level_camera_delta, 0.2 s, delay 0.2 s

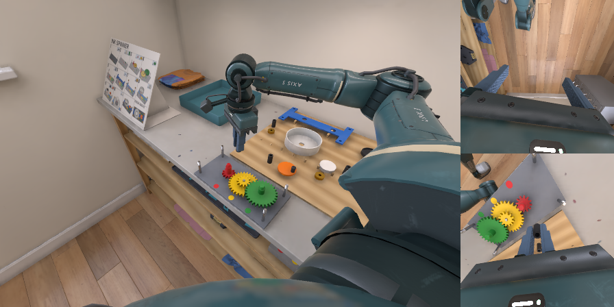R 25 355 436, 0 100 0, -38 0 93, 14. L -370 308 -32, 0 100 0, -81 0 -59, 110. Base. Head -36 42. Camera 458, 0 67 75, 100 0 0

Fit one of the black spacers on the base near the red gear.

R500500500500500500486 L500500500500500500500 B573514496
